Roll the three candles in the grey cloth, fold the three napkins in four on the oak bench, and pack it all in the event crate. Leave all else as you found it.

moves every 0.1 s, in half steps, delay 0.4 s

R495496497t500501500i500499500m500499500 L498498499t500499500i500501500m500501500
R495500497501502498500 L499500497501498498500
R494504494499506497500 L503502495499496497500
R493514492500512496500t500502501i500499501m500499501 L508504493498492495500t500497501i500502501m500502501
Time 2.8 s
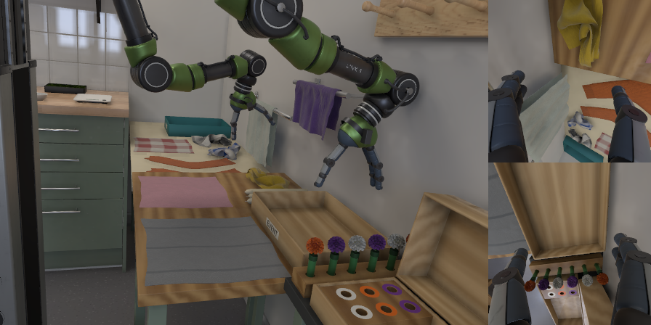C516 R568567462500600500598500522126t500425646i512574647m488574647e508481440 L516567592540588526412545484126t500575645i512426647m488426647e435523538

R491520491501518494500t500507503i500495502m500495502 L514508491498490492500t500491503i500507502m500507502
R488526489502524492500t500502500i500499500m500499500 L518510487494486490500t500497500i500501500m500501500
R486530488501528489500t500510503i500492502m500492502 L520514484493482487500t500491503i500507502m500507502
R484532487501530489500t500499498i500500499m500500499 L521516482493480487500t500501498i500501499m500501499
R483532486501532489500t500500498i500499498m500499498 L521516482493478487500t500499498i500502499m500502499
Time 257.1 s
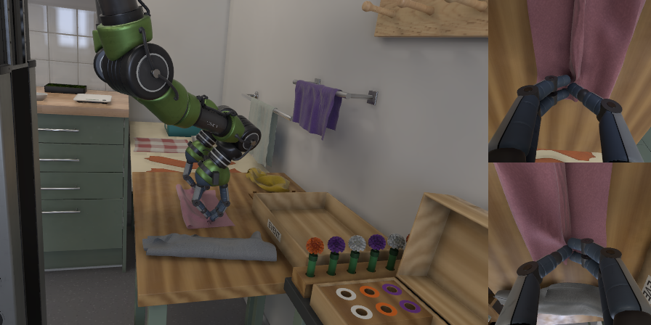C516 R488608488502600501597498526000t500495642i512506645m488506645e451514435 L476607536502600500403502474000t500505643i512492646m488493645e413518523

L496502498
R496500498499500502500 L496500498
hold
hold
hold
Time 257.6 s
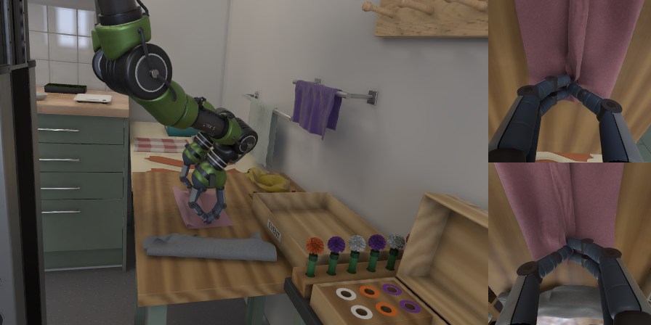C516 R486609488501600500597499526000t500495642i512506645m488506645e450514435 L474609536501600500403501474000t500505643i512492645m488493645e413518523

hold
R498500499 L498500499
hold
R498502499
L498502499
hold
L498500499
hold
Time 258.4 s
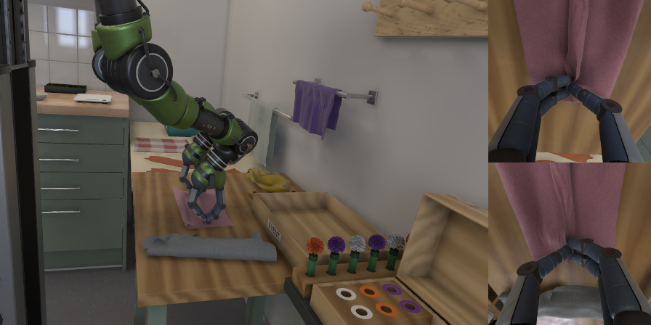C516 R486609488500600500597500526000t500495642i512506645m488506645e451514436 L473609535501600500403501474000t500505643i512492645m488493645e413518523

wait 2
R501500498t500509496i500492497m500493497 L500500500t500490495i500509496m500509496
Rt500502499i500498499m500498499 Lt500497498i500504498m500504498
R503500499t500493502i500505501m500505501 L503500499t500506502i500496501m500496501
R504500500t500490503i500507502m500507502 L504500500t500509502i500494501m500494501
R504500500t500488503i500510502m500510502 L504500500t500512503i500491501m500491501
R504502500t500490502i500510502m500510502 L504500500t500510502m500492501
R503502499t500490502i500511502m500511502 L502502501t500510502i500492501m500492501
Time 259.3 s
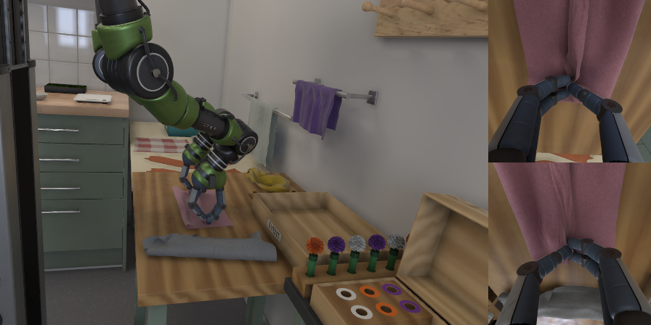C516 R486610488500600500597500526000t500495642i512506645m488506645e451514436 L473609535501600500403501474000t500506643i512493645m488493645e413518523

R503502499t500492502m500509502 L502502501t500509502i500496501m500496501
R503502499t500491501i500510501m500510501 L502502501t500510501i500497500m500496500
R503502499 L503502499t500509501m500497500
R503502499t500492501i500508501m500509501 L503502499t500510501i500496500m500496500
R503502499 L503502499i500498500m500498500
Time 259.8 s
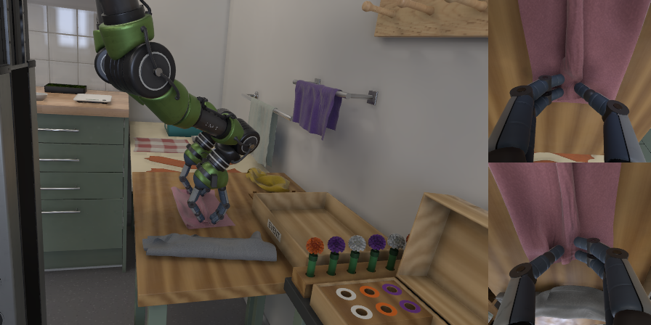C516 R487609488500600500597500526017t500482645i512516646m488516646e452513437 L475609536501600500403501474016t500516645i512483647m488483646e414518523

R502502501t500493501i500504500m500507501 Lt500508501i500497500m500498500
R500502500t500495500i500498499 L500502500t500506501
R500502500t500494500i500498499m500506500 L500502500t500506501i500497500m500497500
R501502498t500498500m500502500 L502502501
R503500499t500498500m500502500 L502500501t500506501i500497500m500497500
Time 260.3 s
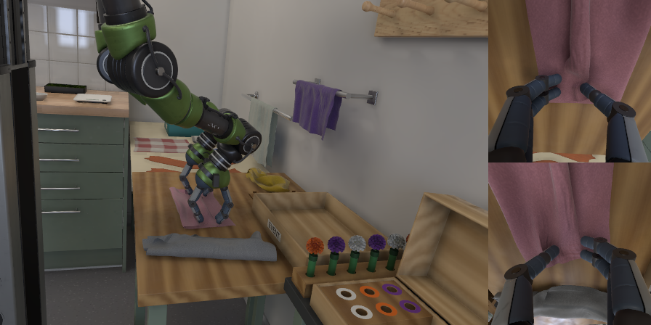C516 R489609488500600500597500526032t500475646i512525647m488524647e453513437 L476609536500600500403501474028t500525645i512480647m488479647e415518523

R503500499t500501500i500501500m500498500 L502502501t500504501
R504502500 L503502499t500505500i500497500m500497500
Ri500502500 L503502499
R504500502t500499500i500504500m500501500 L503502499t500504500i500496500m500496500
R504502502m500502500 L503500499i500497500
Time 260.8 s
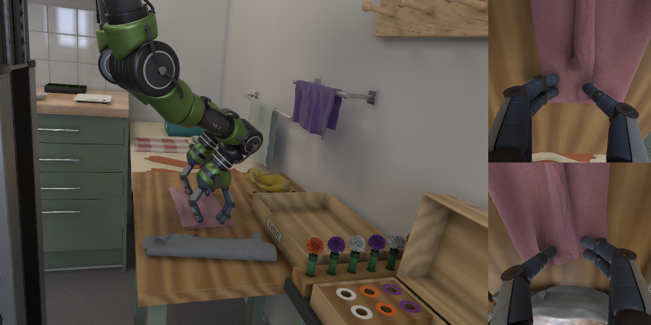C516 R489609488500600500597500526038t500471645i512524646m488528647e454512438 L477609536500600500403500474037t500530646i512476647m488476647e416518523

R504502500t500496500i500504500m500505500 L503500499t500504500i500496500m500496500
R503500499 L503502499t500503500
R503500499t500495500i500504500m500506500 L503502499t500504500i500497500m500497500
R503500499m500505500 L502500501t500503500
Rt500496500i500502500m500505500 L502500501t500502500
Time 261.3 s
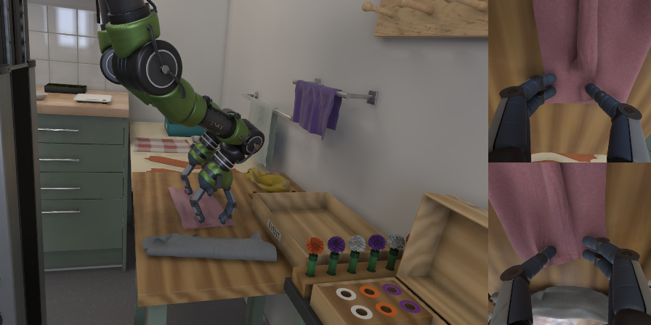C516 R490609489500600500597500526040t500471645i512528646m488527647e455512439 L478609537500600500403500474045t500534646i512472647m488472647e417518524

Lt500500501i500499500m500499500
Lt500498500i500502500m500502500
Rt500499500i500499500m500501500 Lt500493499i500506499m500506499
Rt500504500i500497500m500497500 Lt500489498i500508498m500508498
Rt500508499i500494499m500494499 Li500507498m500507498
